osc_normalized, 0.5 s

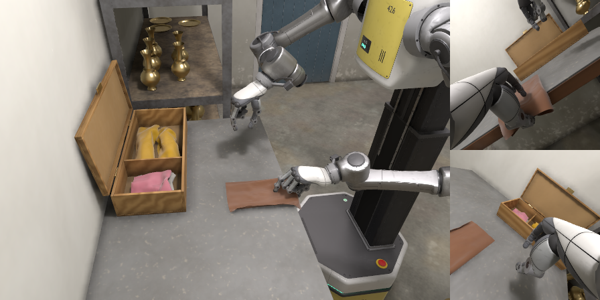R 543 50 154, 7 9 -99, 98 17 9, 22, tips 14 24 134, 16 77 136, 7 47 80, -11 43 72. L 432 216 -4, 57 -2 -82, -82 3 -57, 31, tips 13 -18 134, 16 -82 135, 7 -47 73, -10 -43 65. Base. Camera 710 924 742, -9 -78 -61, -99 12 0

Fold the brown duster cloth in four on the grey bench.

[0.002, 0.001, -0.001, 0.000, 0.000, 0.000, 0.58, 0.000, 0.000, 0.000, 0.000, 0.000, 0.000, 0.000, 0.000, 0.000, 0.000, 0.000, 0.000, -0.008, -0.003, 0.061, 0.001, -0.013, 0.014, 0.20, -0.006, 0.085, 0.005, -0.001, -0.078, 0.001, 0.000, 0.000, 0.046, 0.000, 0.001, 0.042, 0.000, 0.000, 0.000]
